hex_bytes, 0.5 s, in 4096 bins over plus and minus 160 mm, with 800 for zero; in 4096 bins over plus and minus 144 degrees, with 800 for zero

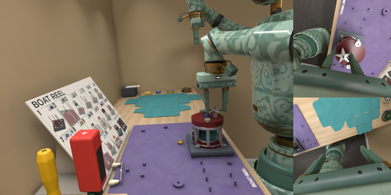R 276 -13 1112, 0 100 0, 19 0 98, 110. L 209 210 613, 0 100 0, -100 0 5, 45. Base. Camera 358, -2 24 97, 100 10 0

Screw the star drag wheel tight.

8008008008008008000008018008008007FD7F261E800800800
